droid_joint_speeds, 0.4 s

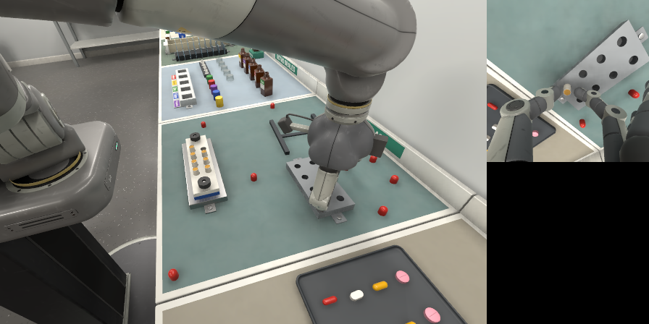R joints 68 51 69 97 -74 82 -52, 584 -211 47, 0 0 -100, 74 68 0, 21, tips 0 -24 176, 30 125 157, 0 21 178, -30 125 157. Torso joints 666. Base. Camera 361 -472 407, 18 74 -65, 96 -28 -6

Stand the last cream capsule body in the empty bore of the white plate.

[0.00, 0.00, 0.00, 0.01, 0.00, -0.01, 0.01, 0.95, 0.000, 0.016, 0.000, 0.000, 0.000, 0.000, 0.000, -0.025, -0.002, 0.000, 0.000, 0.000, 0.000, 0.000, 0.000, 0.000]
